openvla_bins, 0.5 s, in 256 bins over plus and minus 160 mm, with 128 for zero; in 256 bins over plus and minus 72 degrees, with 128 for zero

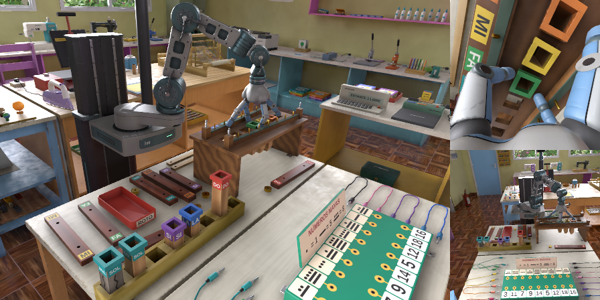R 118 -113 1259, -2 89 45, 52 40 -76, 57, tips 0 -38 157, 123 0 139, 0 38 157, -122 0 140. Base. Camera 642, 5 -90 -44

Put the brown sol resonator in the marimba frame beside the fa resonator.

103 104 58 128 128 128 96 128 128 128 128 128 128 128 128 128 127 128 128 128 128 128
